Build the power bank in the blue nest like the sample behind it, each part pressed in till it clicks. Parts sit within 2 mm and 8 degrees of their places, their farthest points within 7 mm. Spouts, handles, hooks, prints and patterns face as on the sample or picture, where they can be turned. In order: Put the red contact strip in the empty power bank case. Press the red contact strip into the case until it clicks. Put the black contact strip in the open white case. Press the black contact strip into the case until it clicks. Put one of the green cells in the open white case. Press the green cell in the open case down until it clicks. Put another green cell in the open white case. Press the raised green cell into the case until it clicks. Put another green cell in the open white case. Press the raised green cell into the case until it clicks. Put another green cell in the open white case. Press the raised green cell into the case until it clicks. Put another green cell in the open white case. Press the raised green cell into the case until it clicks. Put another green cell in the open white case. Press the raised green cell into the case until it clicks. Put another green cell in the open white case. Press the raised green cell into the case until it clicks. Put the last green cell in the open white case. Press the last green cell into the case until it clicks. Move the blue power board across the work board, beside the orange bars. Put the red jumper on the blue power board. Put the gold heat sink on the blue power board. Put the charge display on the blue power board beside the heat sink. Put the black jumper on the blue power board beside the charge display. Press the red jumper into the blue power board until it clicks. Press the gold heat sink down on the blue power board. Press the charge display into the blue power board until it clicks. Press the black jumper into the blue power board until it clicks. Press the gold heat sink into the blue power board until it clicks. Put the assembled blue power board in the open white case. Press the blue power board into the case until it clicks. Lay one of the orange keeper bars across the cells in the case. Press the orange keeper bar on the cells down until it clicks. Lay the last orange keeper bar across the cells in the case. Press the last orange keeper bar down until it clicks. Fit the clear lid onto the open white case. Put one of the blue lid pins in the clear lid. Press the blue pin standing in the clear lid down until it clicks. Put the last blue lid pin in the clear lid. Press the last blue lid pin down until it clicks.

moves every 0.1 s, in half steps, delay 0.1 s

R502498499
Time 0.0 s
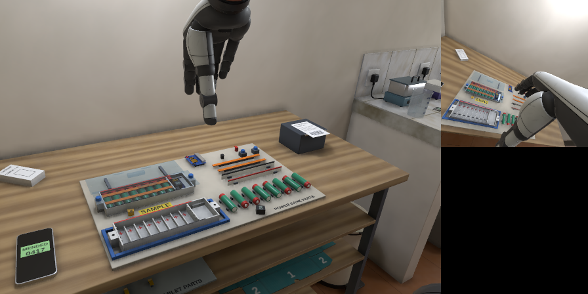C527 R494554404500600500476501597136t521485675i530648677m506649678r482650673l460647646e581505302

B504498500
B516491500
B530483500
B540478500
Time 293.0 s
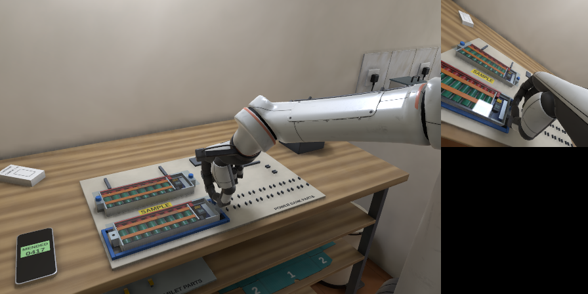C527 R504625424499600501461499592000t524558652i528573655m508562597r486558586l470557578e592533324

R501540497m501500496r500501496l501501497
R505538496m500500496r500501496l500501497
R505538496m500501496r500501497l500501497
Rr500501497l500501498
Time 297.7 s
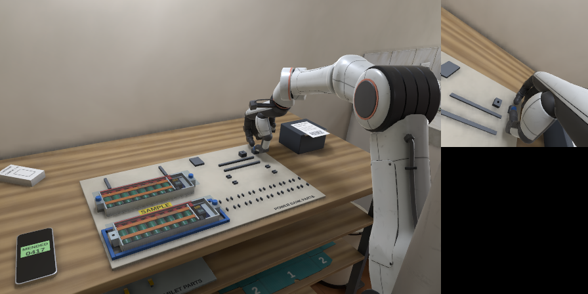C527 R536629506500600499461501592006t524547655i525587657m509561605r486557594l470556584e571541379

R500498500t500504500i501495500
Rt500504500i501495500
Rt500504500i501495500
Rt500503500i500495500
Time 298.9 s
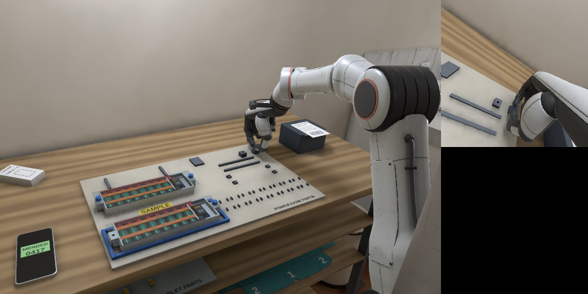C527 R535629506500600499461501592000t524551655i526580656m509561599r486557588l470557579e571541379

Rm500500496r499501496l500501497
Rm500500496r499501496l500501497
Rm500500496r500501496l500501497
R501494497m500501497r500501497l500501497
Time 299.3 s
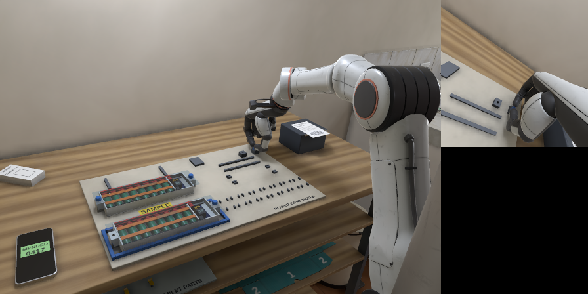C527 R535629506500600499461501592000t524551655i526580656m509561593r486558583l469558575e571541379

R501488497
R502484499m500502498r499502498
R502482499
R501480497
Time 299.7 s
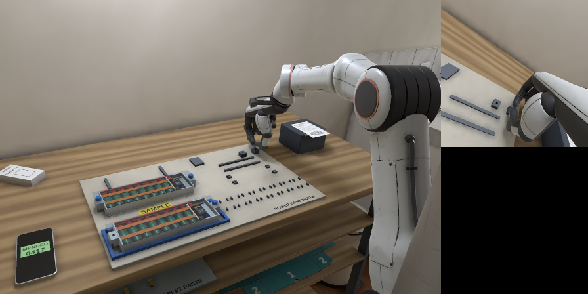C527 R536627506500600499461501592000t524551655i526580656m509563590r486560580l469559573e571541378

R499478498
R500474500
R499474496
R488480479
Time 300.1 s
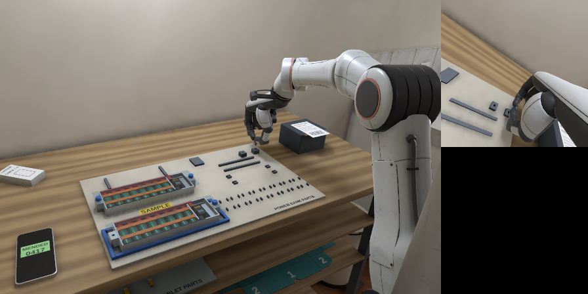C527 R535622506500600499461501592000t524551655i526580656m509563590r485560580l469559573e571540377

R470488458
R453492436
R444492420
R436490412
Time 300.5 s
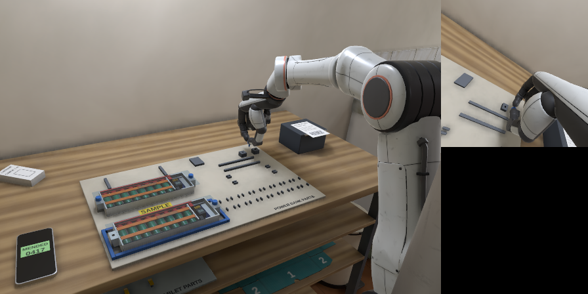C527 R526620493500600500461500592000t524551655i526580656m509563590r485560580l469559573e571536367

R433490407
R433492409
R433492407
R433492407
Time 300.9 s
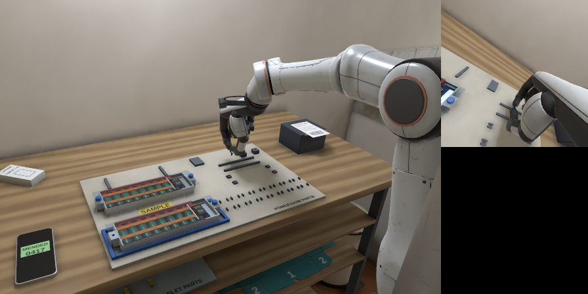C527 R513618476500600500461500592000t524551655i526580656m509563590r485560580l469559573e571533356

R433492407
R433494407
R433494409
R433494409
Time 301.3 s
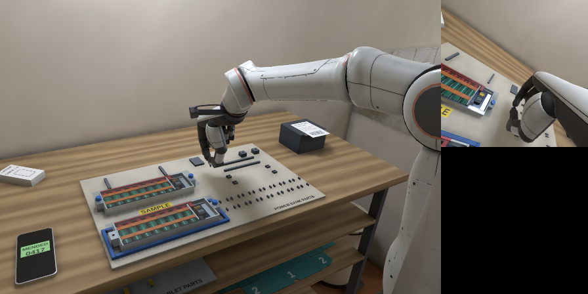C527 R498617456501600501461500592000t524551655i526580656m509563590r485560580l469559573e574531345

R433496409
R432498406
R433496407
R433498407
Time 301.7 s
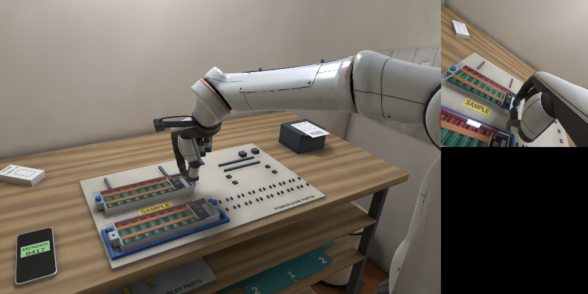C527 R483616435501600501461500592000t524551655i526580656m509563590r485560580l469559573e576531340

R433500407
R431500408
R431502408
R433506409
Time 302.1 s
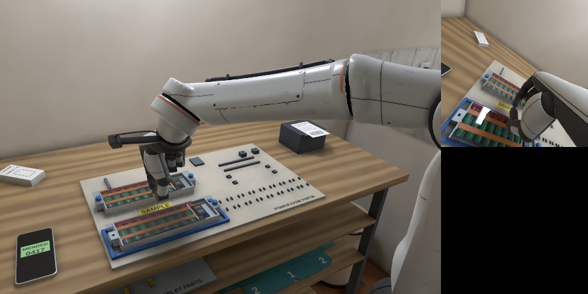C527 R466616413501600501461500592000t524551655i526580656m509563590r485560580l469559573e574531340

R435508413
R442512423
R454516438
R474518463
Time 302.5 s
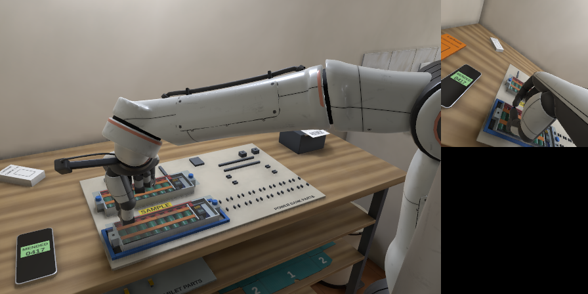C527 R454619397501600501461500592000t524551655i526580656m509563590r485560580l469559573e569531341

R488518483
R499510496
hold
R502498499499500503500
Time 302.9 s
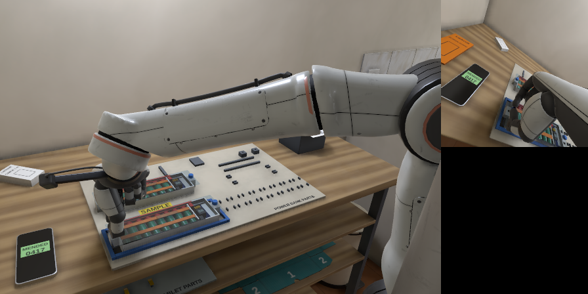C527 R451622393501600500461500592000t524551655i526580656m509563590r485560580l469559573e566532341

R500498500
hold
R503498501
hold
R503498501
R505498502
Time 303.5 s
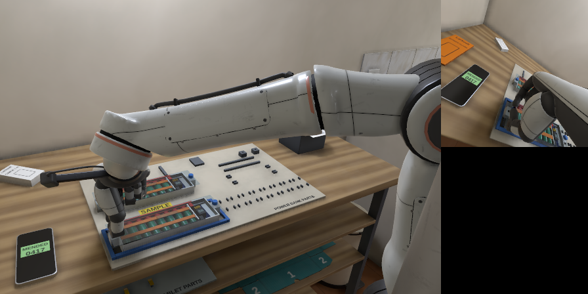C527 R451622393500600500461500592000t524551655i526580656m509563590r485560580l469559573e566532341

hold
hold
hold
R497502499
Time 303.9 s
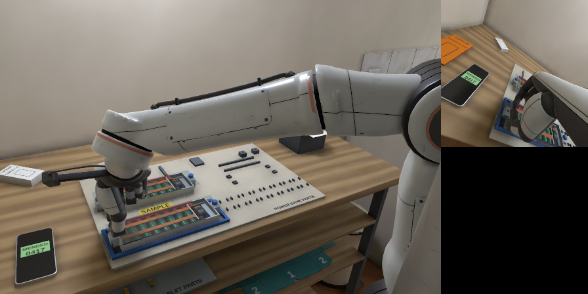C527 R451622394500600500461500592000t524551655i526580656m509563590r485560580l469559573e567532341

R494504496
R497506497t500509496m500501499r500501499
hold
R503502501
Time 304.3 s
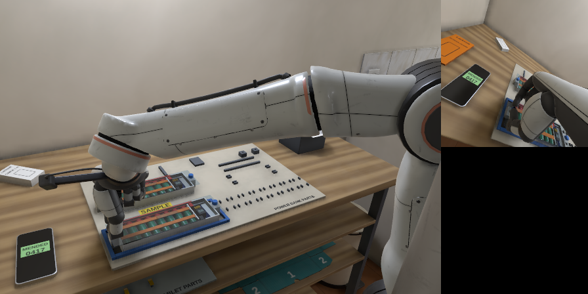C527 R450623393500600500461500592000t524551655i526580657m509564589r486561579l469559572e565532341

R503502501
R502502499
R503500497
hold
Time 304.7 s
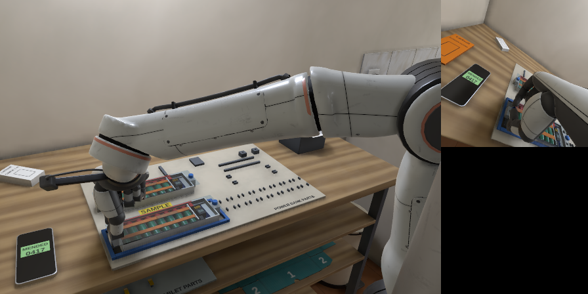C527 R451623393500600500461500592000t524551655i526580657m509564589r486561579l469559572e566532341

R501502502
hold
R502500499
hold
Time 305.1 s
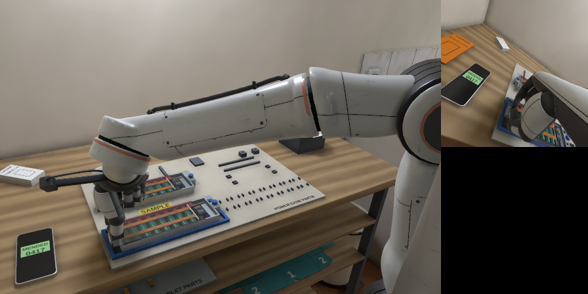C527 R450624393500600500461500592000t524552655i526580657m509564589r486561579l469559572e565532342

R502500499
hold
hold
R502502499t502512494i502489495m500499501r500500501
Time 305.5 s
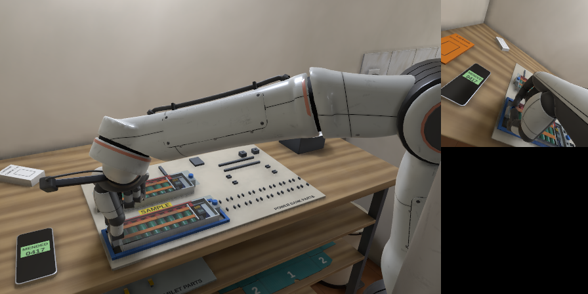C527 R450624393500600500461500592000t523552655i526580657m509564589r486561579l469559572e565532342

R502504499t502516491i503485492
R502506499
R502510499t502517492i503484492m500501500r500501499
R502512499
